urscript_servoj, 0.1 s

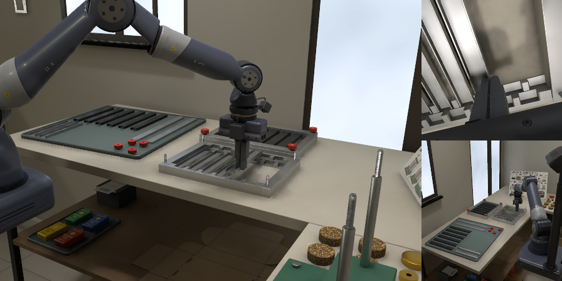R joints 50 59 53 0 68 -51, 443 -456 45, 0 0 -100, 1 -100 0, 1. Torso joints 511. Base. Camera -505 -889 445, 83 46 -31, 49 -87 1
servoj([0.8731, 1.0221, 0.9300, 0.0003, 1.1930, -0.8842])
rq_move(253)
set_torso([0.511])
set_base([0.000, 0.000, 0.0000])

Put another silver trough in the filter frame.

servoj([0.8724, 1.0167, 0.9402, 0.0009, 1.1881, -0.8836])
rq_move(255)
